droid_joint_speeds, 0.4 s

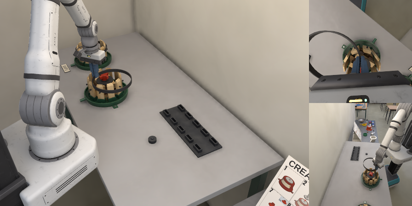R joints -30 27 118 0 35 15, 459 229 155, 0 0 -100, -25 97 0, 3. Torso joints 548. Base. Camera -313 -759 896, 62 51 -60, 62 -78 -2

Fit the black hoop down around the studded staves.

[-0.27, 0.29, -0.46, 0.00, 0.18, -0.27, 1.00, 0.000, 0.000, 0.000, 0.000]
